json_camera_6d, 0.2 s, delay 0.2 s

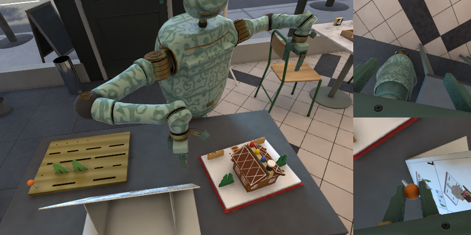R 25 165 747, 11 83 54, -3 55 -84, 23. L 602 -288 1064, 7 72 69, 14 68 -72, 110. Base. Camera 763, -7 -72 -69
{"right": {"position": [0.025, 0.165, 0.747], "rotation": [0.993, -0.077, -0.086, -0.030, 0.549, -0.835], "gripper": 0.023}, "left": {"position": [0.602, -0.288, 1.064], "rotation": [0.988, -0.145, 0.056, 0.140, 0.677, -0.723], "gripper": 0.110}, "base": [0.000, 0.000, 0.000]}

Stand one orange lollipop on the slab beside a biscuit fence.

{"right": {"position": [0.118, 0.126, 0.776], "rotation": [0.986, -0.168, 0.020, 0.099, 0.474, -0.875], "gripper": 0.020}, "left": {"position": [0.602, -0.287, 1.064], "rotation": [0.988, -0.144, 0.057, 0.140, 0.676, -0.723], "gripper": 0.110}, "base": [0.000, 0.000, 0.000]}
